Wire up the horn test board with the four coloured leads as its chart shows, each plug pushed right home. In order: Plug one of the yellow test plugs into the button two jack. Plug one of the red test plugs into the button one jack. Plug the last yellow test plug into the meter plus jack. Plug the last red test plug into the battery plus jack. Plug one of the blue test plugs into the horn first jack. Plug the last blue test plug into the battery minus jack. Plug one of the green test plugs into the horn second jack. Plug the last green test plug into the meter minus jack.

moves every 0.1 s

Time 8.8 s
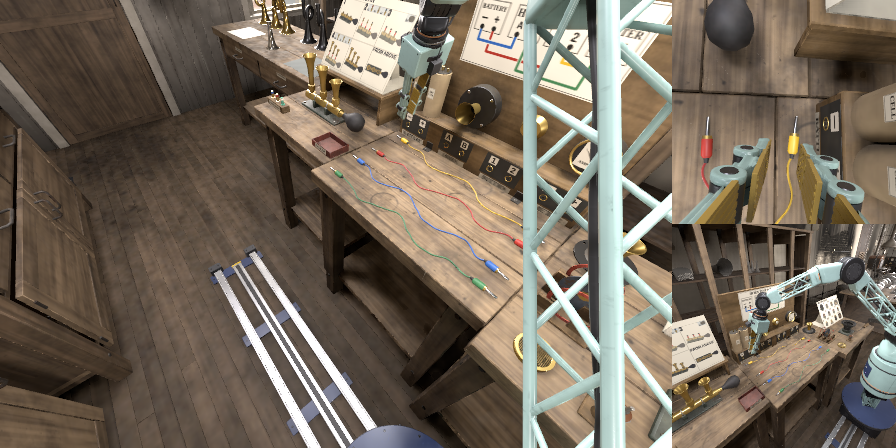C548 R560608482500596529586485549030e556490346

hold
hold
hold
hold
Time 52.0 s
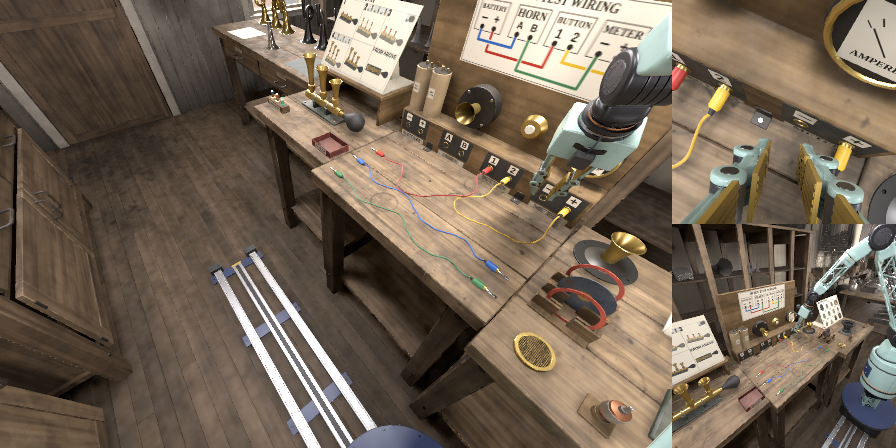C548 R639618389521594528582499443030e586454293

R456504535501484501500
R456503536501483501500
R455503536500483502500
R454503536500483502500
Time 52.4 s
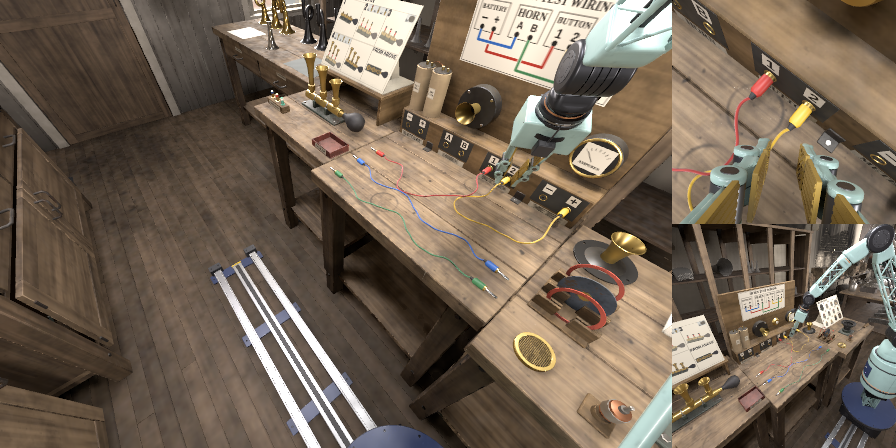C548 R619620406513594532594498466030e580456300

R455502536501483502500
R455502535501483502500
R455501536501483502500
R455501536501483502500
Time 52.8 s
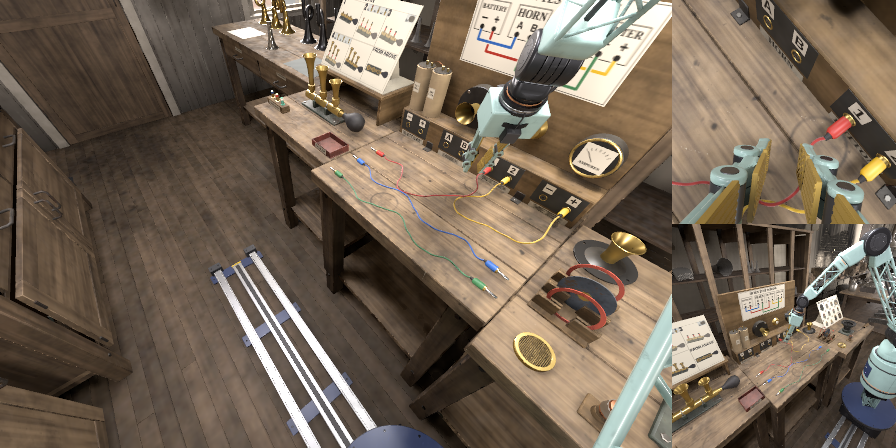C548 R600620421505594533599498489030e575460308

R455501535502483502500
R455502536502483502500
R455503536501483502500
R455503536501483502500
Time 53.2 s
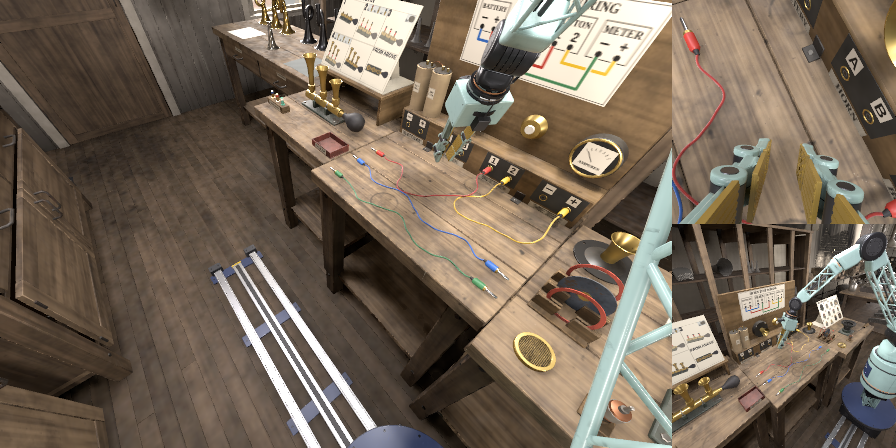C548 R582621436497594533599498514030e569465317

R455504536501483502500
R455505536501483502500
R456506536501483502500
R455507535502483502500
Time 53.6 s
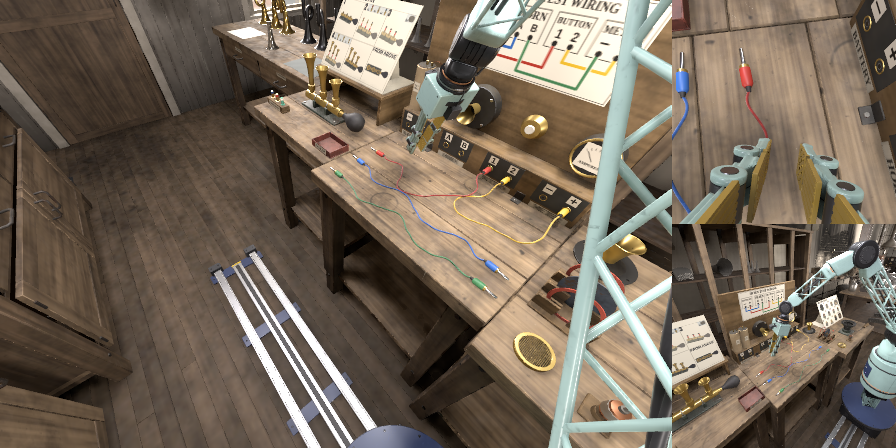C548 R563622451489595530593499537030e563473328

R456507535502484502500
R457508534502484502500
R460508532501485502500
R467506525502488502500
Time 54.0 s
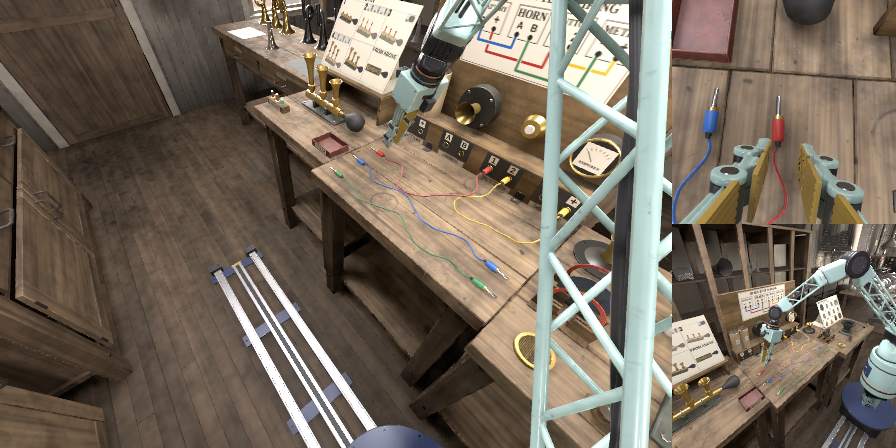C548 R546625464482595527582500557030e558483339

R476505519502491501500
R487503510
hold
R500500500
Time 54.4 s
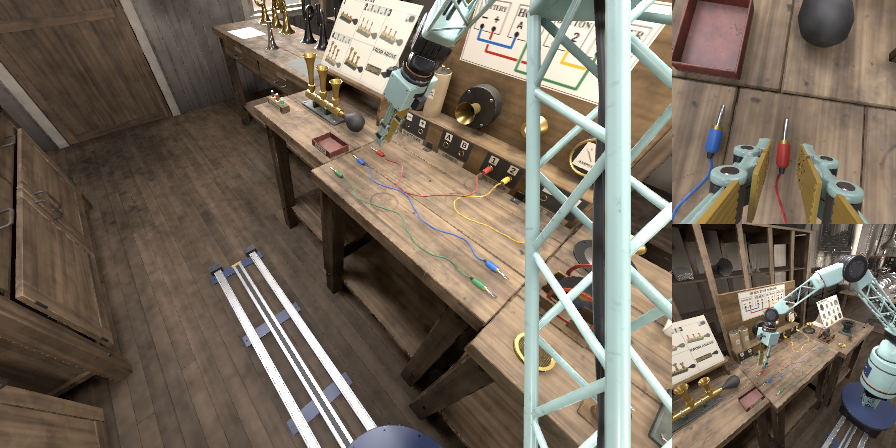C548 R542626468480594526579499561030e555488344

hold
R500503500501499501500
R500510501500498501500
R500519502500498501500
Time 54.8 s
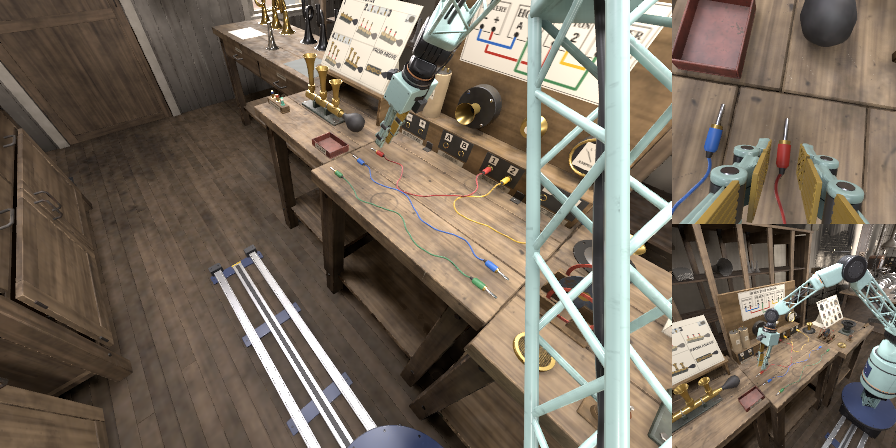C548 R542629468479594526578500563030e556488344

R500526502500498500500
R500525501501497500500
R500520501
R500516500
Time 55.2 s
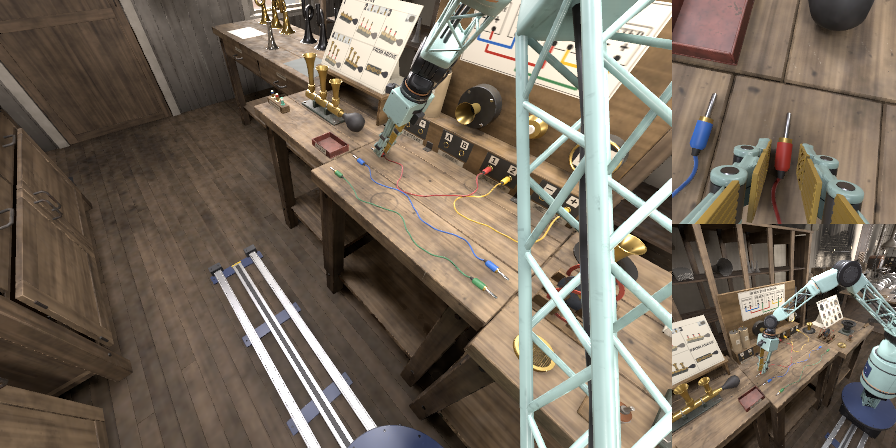C548 R542638469478594526576500565030e556493348

R500508500
hold
hold
hold
R500500500500500500470
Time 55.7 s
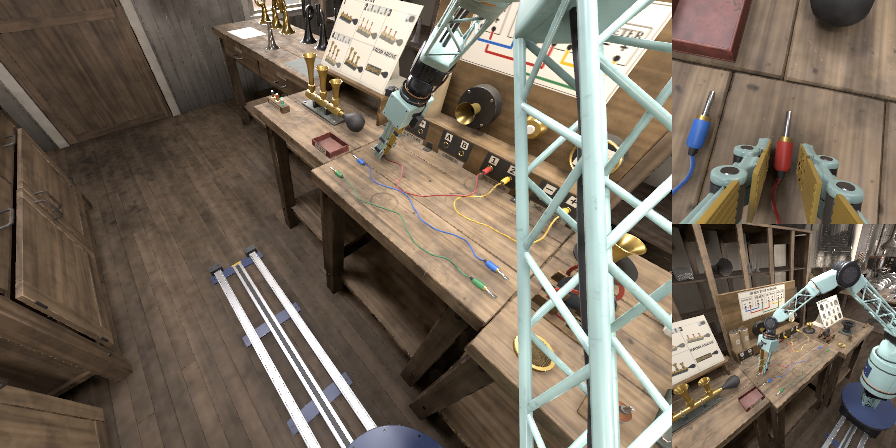C548 R542640469478594526576500565030e557494349

hold
hold
hold
hold
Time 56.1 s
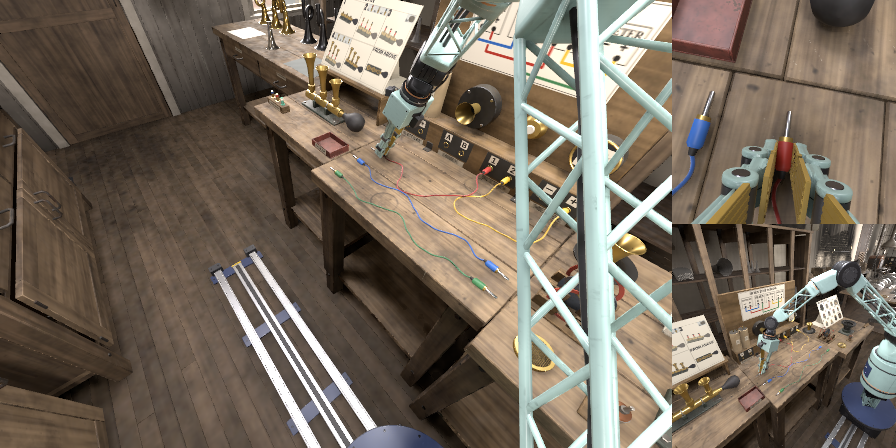C548 R542640469478594526576500565016e557494349

hold
R500498500500501500500
R500486500500504500500
R500474500500508500500
R502471500500513500500
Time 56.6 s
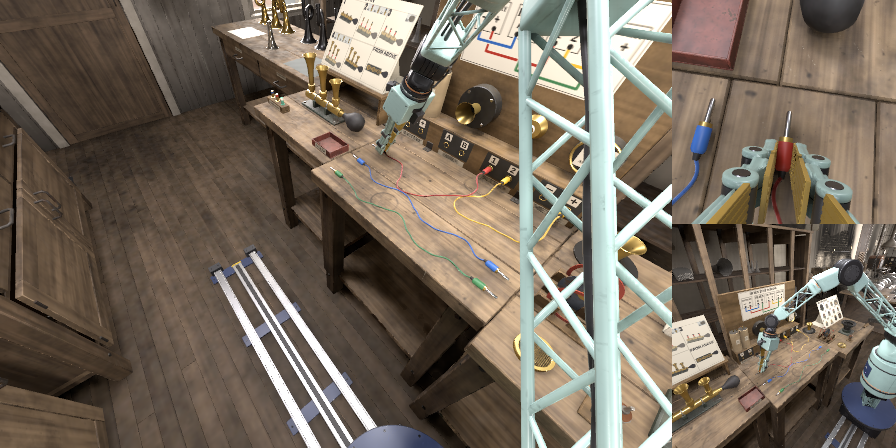C548 R542636469478594528579500562015e556491346

R505478502499516500500
R507486504499518499500
R509491505500519499500
R509497505500519499500
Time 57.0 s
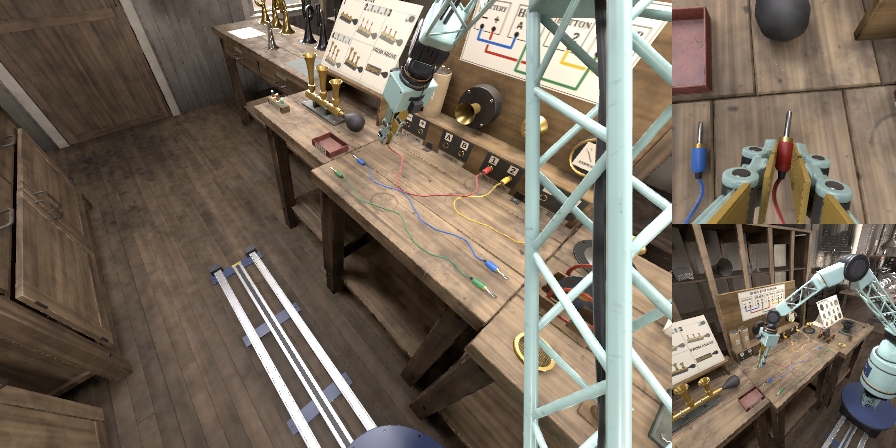C548 R545627470486594532593501538015e554486343

R509499504500519499500
R509498505500519499500
R509498505501519499500
R509498504501519499500
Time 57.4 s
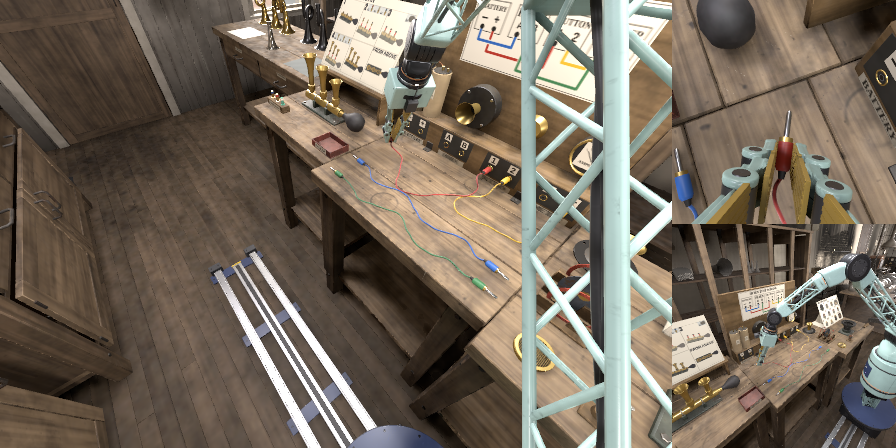C548 R548627472496594534599501511015e552486342

R509499504500519499500
R509499504500519499500
R509499505500519499500
R509499504500519499500
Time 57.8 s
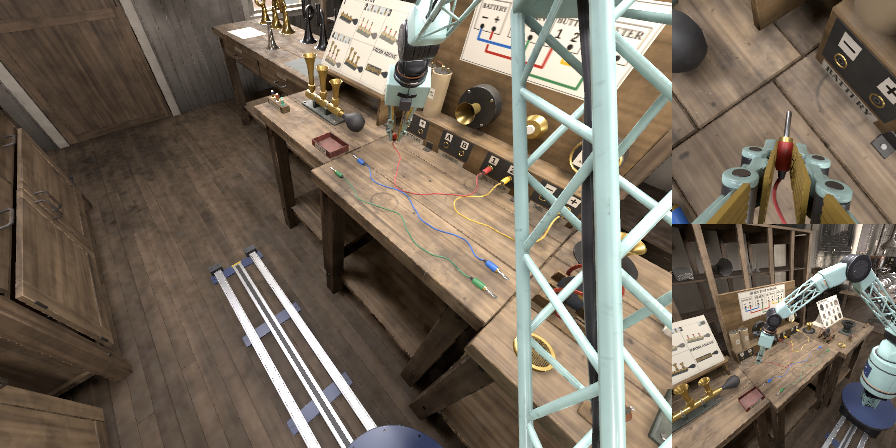C548 R552626474505594534598501483015e550487343

R509499505500519499500
R509499505500519499500
R509499504500519499500
R510498504500519499500
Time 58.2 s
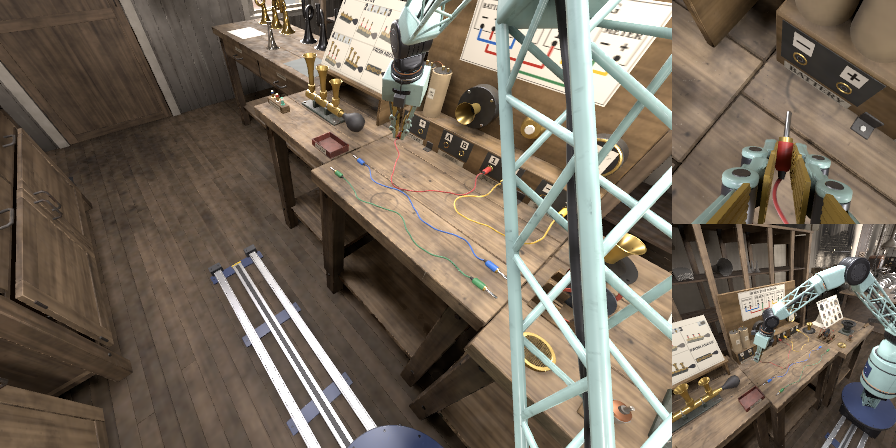C548 R556626475513594531591501459015e547490346

R510498505500519499500
R509499504500519499500
R509500504500518499500
R509500505501518498500
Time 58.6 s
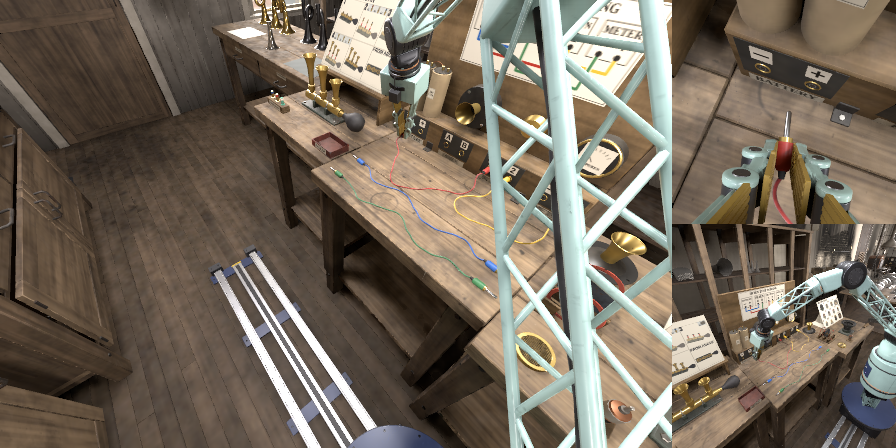C548 R560625477521594526576501435015e546494349

R509503505500516499500
R509511506500511499500
R509515507500506499500
R506512504
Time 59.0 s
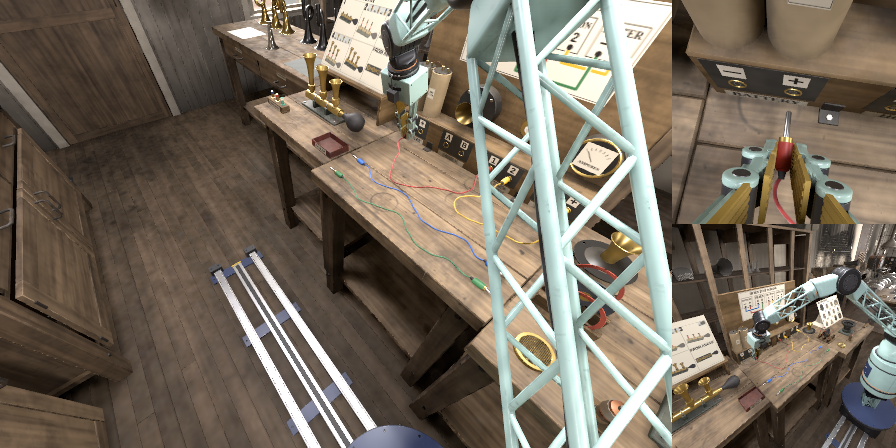C548 R564629480527594521561500421015e546501354

hold
hold
hold
R504500503501501500500
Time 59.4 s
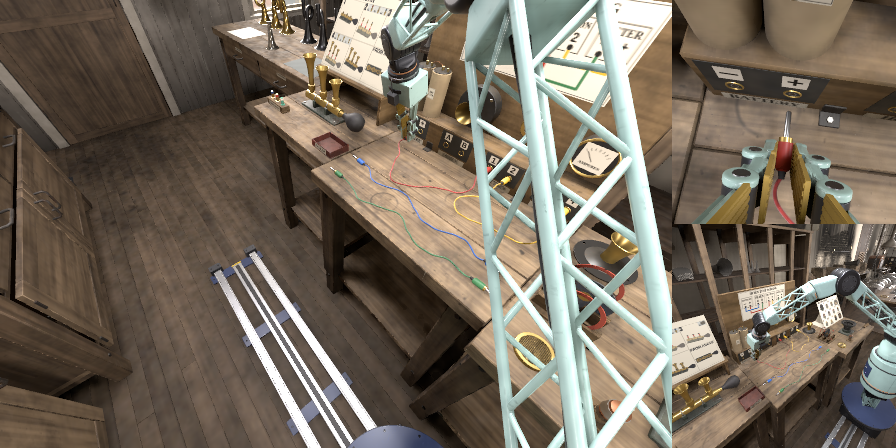C548 R565630480528594521561500421015e546502355

R508499506
R509500507500501499500
R507500506
R506500505
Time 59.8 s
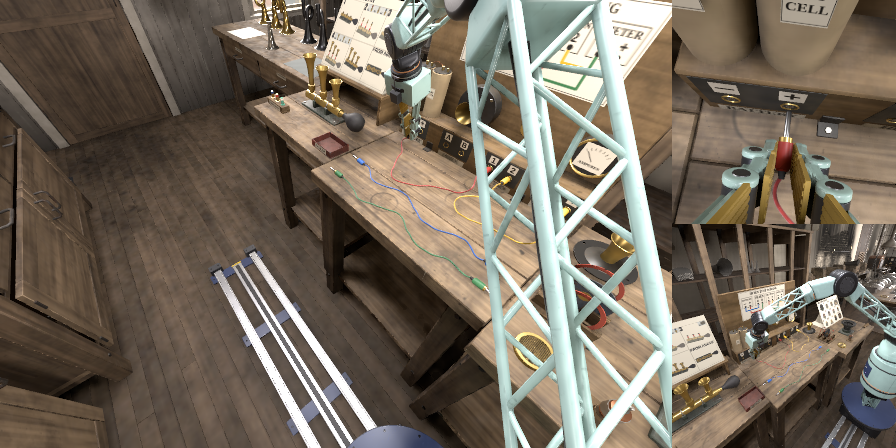C548 R568630482528594521560500420015e547504356

R506500505
R507501505501500500500
R508500507
R510499508
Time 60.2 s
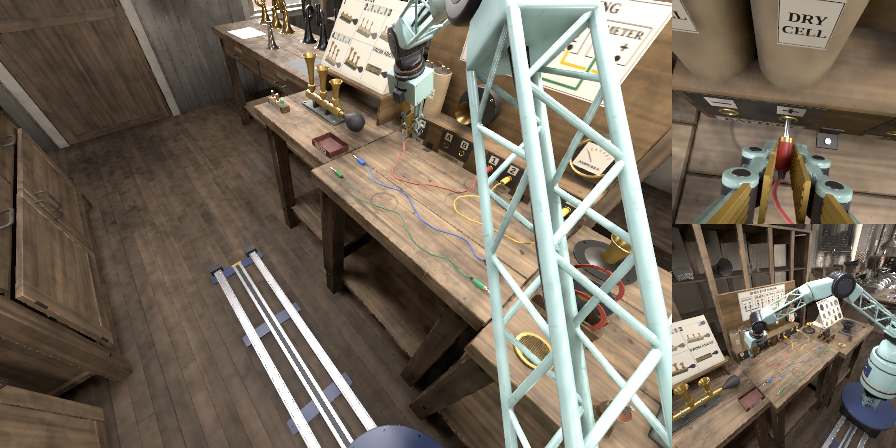C548 R571630485529593521560500420015e549506358

R511499508
R511500508
R511500509
R511500509
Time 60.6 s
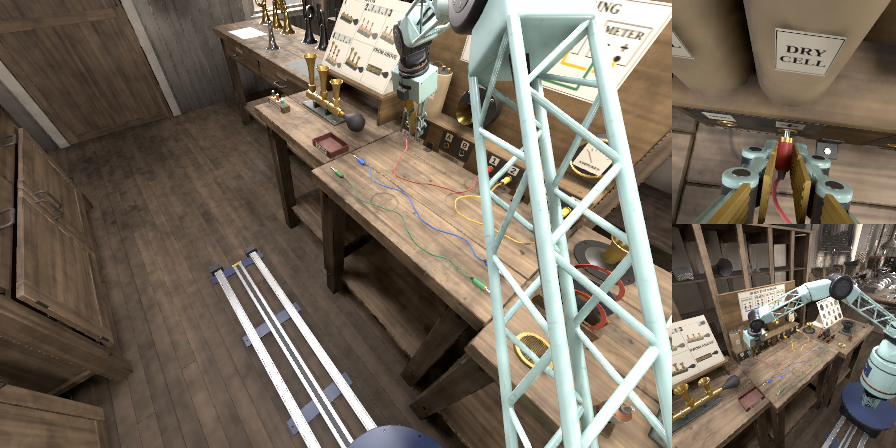C548 R574630487528594520560500420015e551508359

R509500508
hold
hold
R503500503
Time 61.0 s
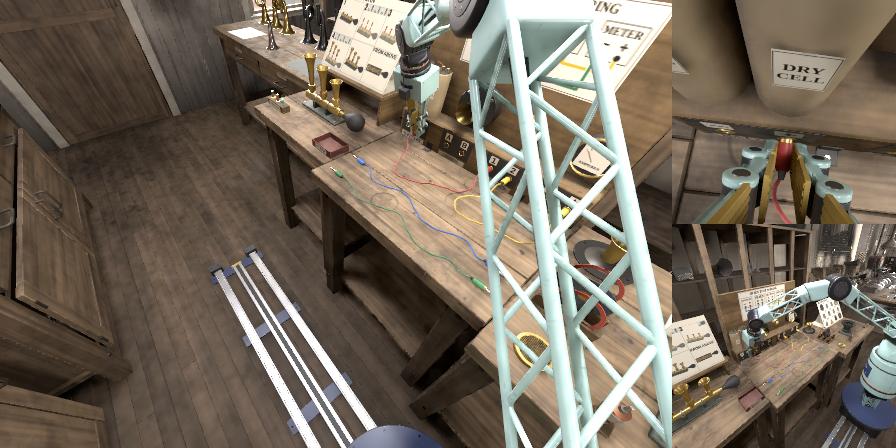C548 R575630488527594520560500420015e552509360

R501500501
hold
hold
hold
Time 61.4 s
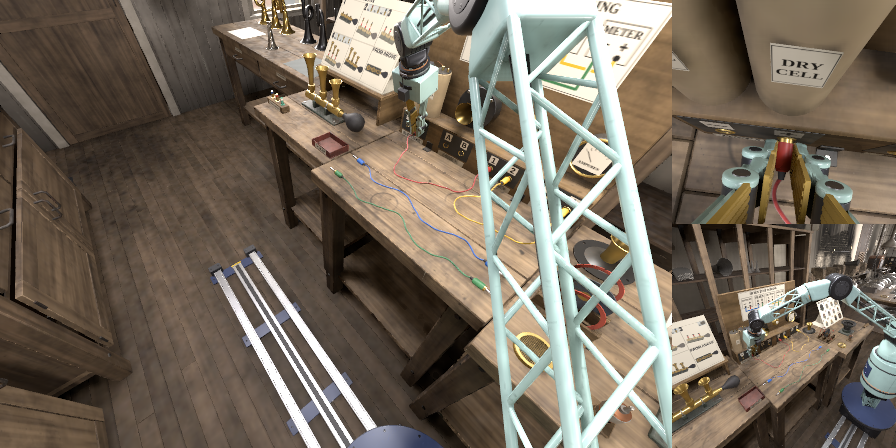C548 R575630488528594521560500420015e551508359

R502500501500500500514
hold
hold
hold
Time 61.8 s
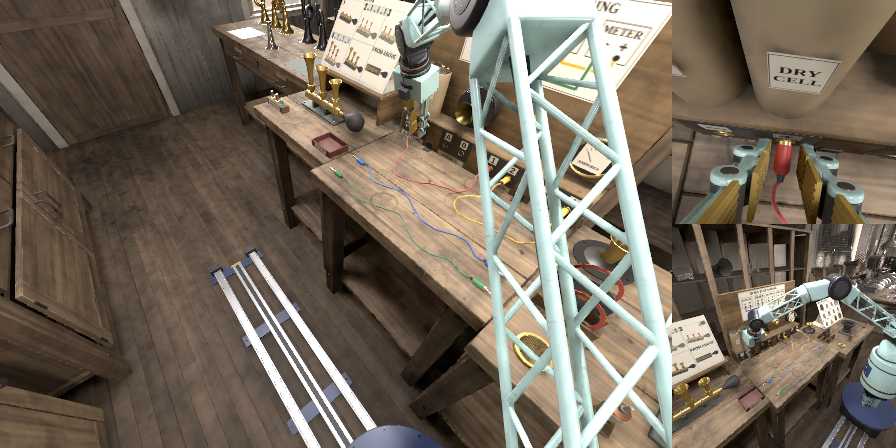C548 R575630488528594521560500420030e551509360

R499498500501501499500
R496488497500504499500
R493476492500508500500
R494472479500512500500
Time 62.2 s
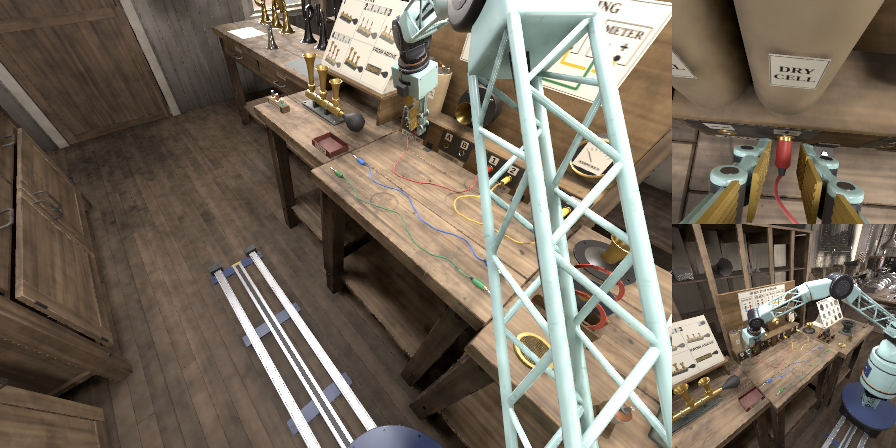C548 R574625486530593520555500417030e550506358

R498477467500516500500
R503488455499517500500
R508498449498517500500
R510503446498517500500
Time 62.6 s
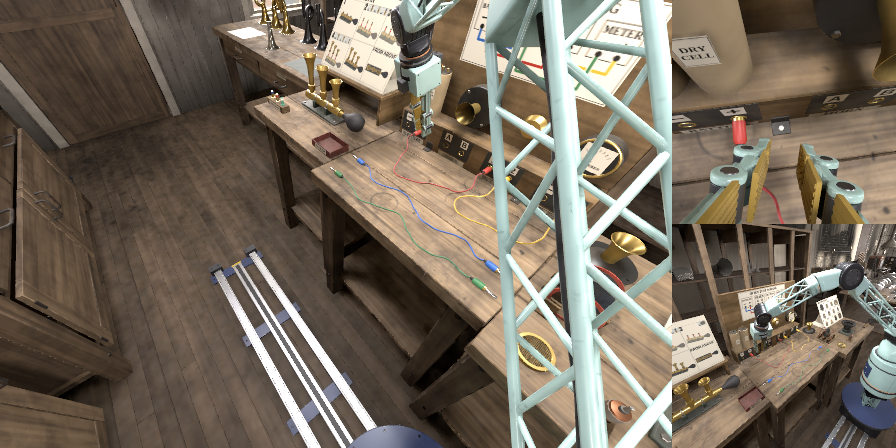C548 R574619472533593515537502407030e549494349

R510503445498517501500
R510502445498517501500
R510502445497517501500
R510502445496518500500
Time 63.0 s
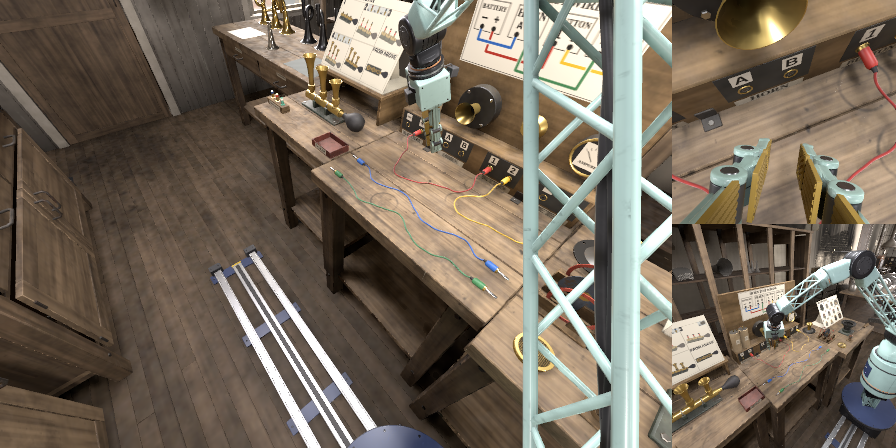C548 R579620446535593507511503401030e550482338

R510502445497518500500
R510501445497517501500
R511500445497517501500
R511500445497518501500
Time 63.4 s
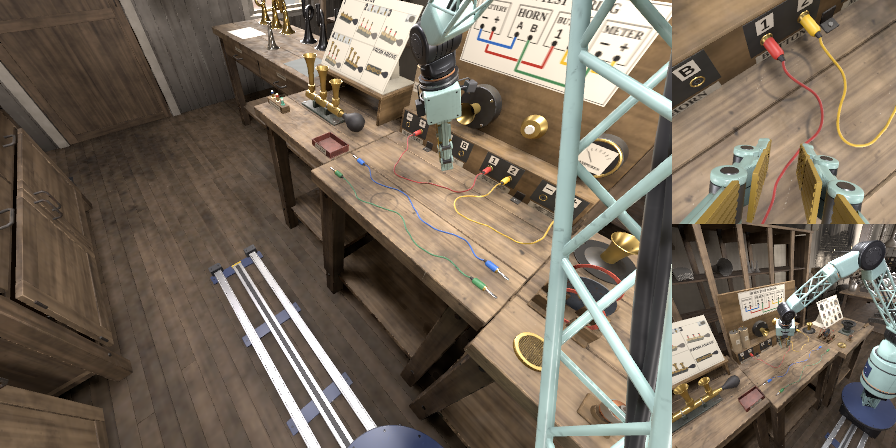C548 R583620423535594498487503401030e552473328

R510501445497518501500
R510501445497518501500
R510502446497517501500
R510503446497517501500
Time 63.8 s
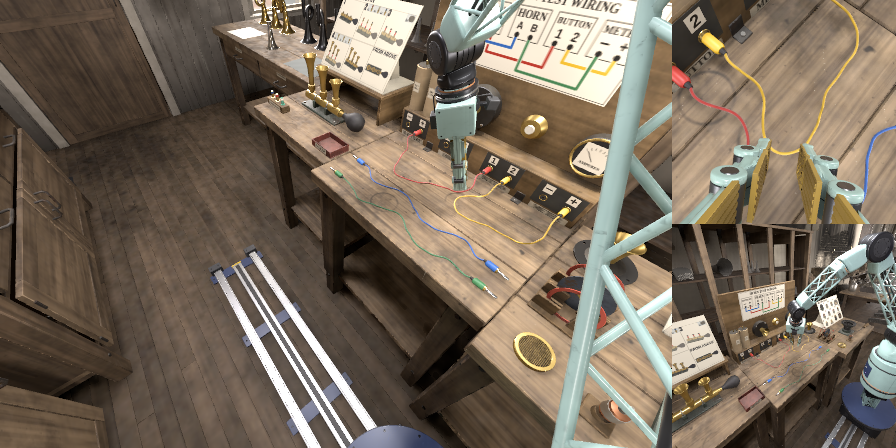C548 R587621400532594490463503407030e556465319

R510504446497518501500
R510504445497518500500
R510505445498517500500
R510506445498517501500
